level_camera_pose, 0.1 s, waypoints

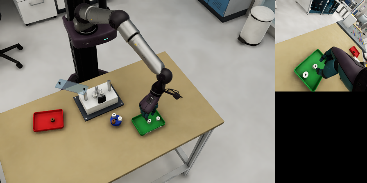R 127 1191 730, 7 100 -1, -68 4 -73, 14, tips 15 26 124, 15 67 125, 6 43 74, -10 40 66, -22 39 60. Base. Camera 1255, 4 80 60, 100 -5 0
R532798433507600499432504427014t500500500i500500500m500500500r500500500l500500500 B500500500

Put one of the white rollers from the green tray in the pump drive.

R532807432506600500431504428015m500500499 B500500501
